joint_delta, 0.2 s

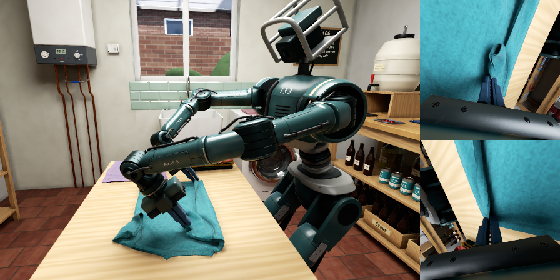R joints 90 12 -118 66 -49 89 -43, 414 -69 826, -61 1 -79, 79 -3 -61, 4. L joints 84 26 -105 53 111 -105 -66, 479 240 837, -58 2 -82, -81 3 58, 2. Torso joints 354. Base. Camera 529 846 1230, -18 -95 -26, -98 19 1

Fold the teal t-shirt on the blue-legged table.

R496495500487499503494502 L499486503473487510487498 B500500500
